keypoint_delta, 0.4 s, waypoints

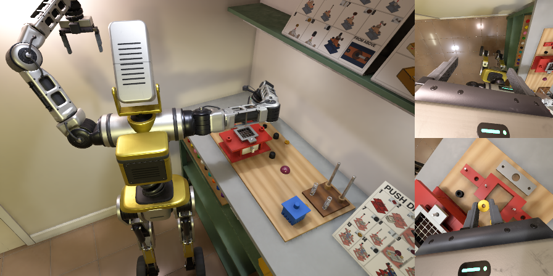R 206 867 1190, -49 87 10, 20 0 98, 23. L -494 420 1015, 0 100 0, 99 0 16, 110. Base. Camera 987, 0 66 75, 100 0 0

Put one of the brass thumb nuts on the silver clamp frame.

R482481477523499455491499409 L500500500 B500500500
